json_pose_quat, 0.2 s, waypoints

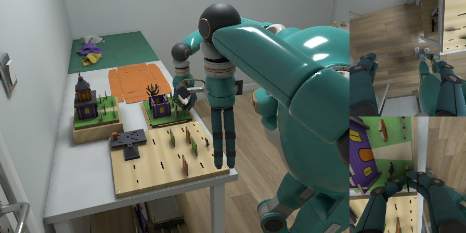R 401 -319 37, -3 -1 -100, -97 -24 3, 0, tips 0 -9 145, 12 8 147, -12 8 146. L 329 308 272, 0 0 -100, 0 -100 0, 126, tips 0 75 145, 12 -74 147, -12 -74 147. Base. Camera 392 857 631, 4 -88 -48, -100 -1 -7
{"right": {"position": [0.401, -0.319, 0.037], "rotation": [0.011, 0.787, -0.617, -0.009], "gripper": 0.000, "thumb": [0.000, -0.009, 0.145], "index": [0.012, 0.008, 0.147], "middle": [-0.012, 0.008, 0.146]}, "left": {"position": [0.329, 0.308, 0.272], "rotation": [0.001, 1.000, 0.000, 0.001], "gripper": 0.126, "thumb": [0.000, 0.075, 0.145], "index": [0.012, -0.074, 0.147], "middle": [-0.012, -0.074, 0.147]}, "base": [0.000, 0.000, 0.000]}

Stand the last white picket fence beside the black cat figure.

{"right": {"position": [0.401, -0.319, 0.035], "thumb": [0.000, -0.001, 0.142], "index": [0.012, 0.001, 0.144], "middle": [-0.012, 0.001, 0.144]}}
